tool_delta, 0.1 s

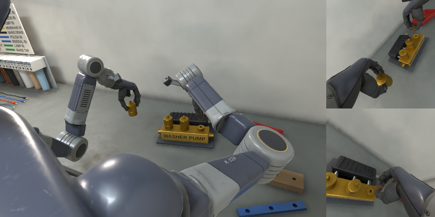R 102 461 699, 0 100 0, 54 0 84, 15, tips 15 32 124, 23 62 126, 6 62 125, -9 40 60, -21 40 54. L -178 417 750, 0 100 0, -68 0 -73, 30, tips 15 -24 124, 24 -70 125, 6 -69 125, -10 -43 56, -22 -42 51. Base. Camera 594, -6 51 86, 99 11 0

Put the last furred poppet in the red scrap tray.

R474511478500500501485t501510497i499495499m500496498r500501497l500500499 L500500499500500500485t501485496i499508498m500507498r500500500l501500500 B500500500
